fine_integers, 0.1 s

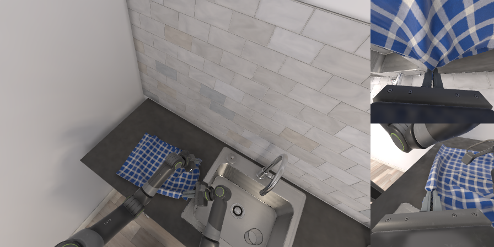R 555 68 234, -37 73 -58, 87 50 6, 4. L 745 118 236, 61 -34 -71, 49 87 -1, 3. Camera 313 -25 1267, 49 28 -83, 56 -83 6
55467,6753,23353,-11023,-19761,-6520,385,74539,11791,23566,5965,23047,-2508,319

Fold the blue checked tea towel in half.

55562,6754,27997,-10706,-20544,-7634,0,74609,12712,27523,5558,22983,-2541,435
